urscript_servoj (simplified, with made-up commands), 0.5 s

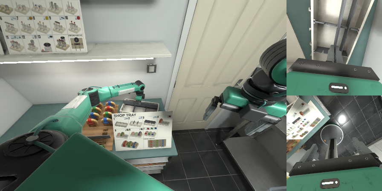R joints 108 41 -81 126 -66 98 -92, 403 -132 525, 0 0 -100, 0 -100 0, 110. L joints 60 40 -75 68 70 -77 -47, 682 344 118, 0 1 -100, 96 26 1, 3. Torso joints 872. Base. Head 26 43. Camera 131 37 808, 65 32 -68, 44 -90 0
right: servoj([1.8907, 0.7138, -1.4140, 2.2062, -1.1572, 1.7129, -1.5994])
right: rq_move(0)
left: servoj([1.0474, 0.6947, -1.3059, 1.1922, 1.2179, -1.3487, -0.8194])
left: rq_move(248)
set_torso([0.872])
set_base([0.000, 0.000, 0.0000])
set_head([0.4551, 0.7497])

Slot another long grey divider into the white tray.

left: servoj([1.0175, 0.6683, -1.3036, 1.1342, 1.2177, -1.3089, -0.8592])
left: rq_move(254)
set_base([0.000, 0.000, 0.0001])
set_head([0.4535, 0.7492])
